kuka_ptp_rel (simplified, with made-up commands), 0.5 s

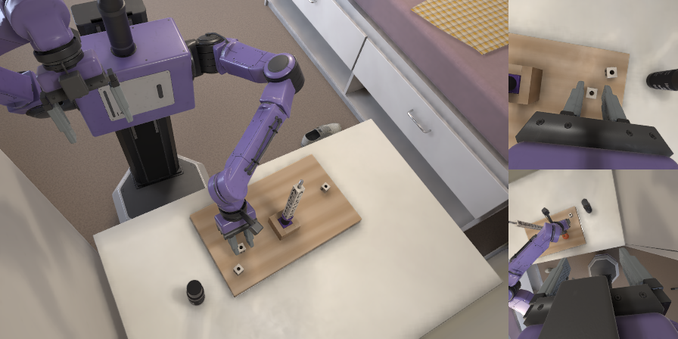R joints 156 24 78 71 -2 -132 99, 428 -101 473, 38 10 -92, 2 -99 -10, 94. L joints 117 28 62 89 69 77 44, 625 121 74, 43 4 -90, 10 -100 0, 34. Torso joints 719. Base. Camera 895 -52 1042, -42 27 -87, 41 91 8

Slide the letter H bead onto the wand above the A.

R: PTP_REL {A1 0.04, A2 0.04, A3 0.00, A4 0.06, A5 0.02, A6 0.00, A7 0.03}
L: PTP_REL {A1 -2.54, A2 0.07, A3 -0.81, A4 0.69, A5 -1.79, A6 -2.70, A7 2.31}
